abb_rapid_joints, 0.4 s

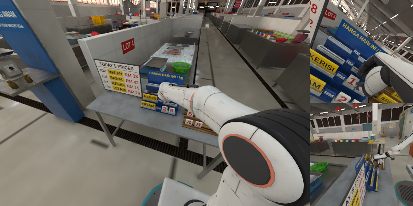R joints -35 9 110 -77 35 79, 651 298 125, 30 1 -95, 95 -1 30, 19, tips 21 47 177, 34 86 178, 9 88 178, -14 57 88, -31 56 80. Torso joints 351. Base. Head 20 42. Camera 20 187 637, 70 26 -67, 34 -94 0
MoveAbsJ [-35.4,9.0,109.5,-76.9,35.4,79.0], vmax, fine, tool0;
g_MoveTo 18.9;
Set_thumb [21.1,46.6,176.6];
Set_index [33.6,85.7,178.4];
Set_middle [9.2,87.8,178.3];
Set_ring [-14.0,57.4,88.4];
Set_little [-30.8,56.1,79.8];
Set_torso [350.9];
Set_base [0.0,0.0,0.0];
Set_head [20.1,41.7];

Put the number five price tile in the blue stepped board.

MoveAbsJ [-24.9,1.5,115.1,-53.6,28.7,53.4], vmax, fine, tool0;
g_MoveTo 19.8;
Set_thumb [21.1,45.6,176.6];
Set_index [33.6,86.7,178.4];
Set_middle [9.2,86.8,178.2];
Set_ring [-13.9,57.2,92.7];
Set_little [-30.5,56.4,83.6];
Set_base [-0.1,0.1,0.0];
Set_head [19.9,41.7];
